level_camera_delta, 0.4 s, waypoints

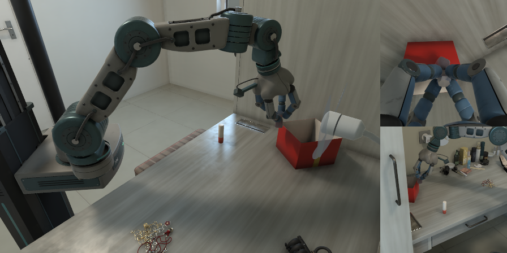R 259 336 654, 36 92 18, 51 -35 79, 15, tips 0 -17 157, 17 0 157, 0 18 157, -17 0 157. Camera 493, -2 49 87, 100 4 0

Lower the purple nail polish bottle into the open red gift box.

R592501515502491499485t500508496i489500495m501488494r512500495
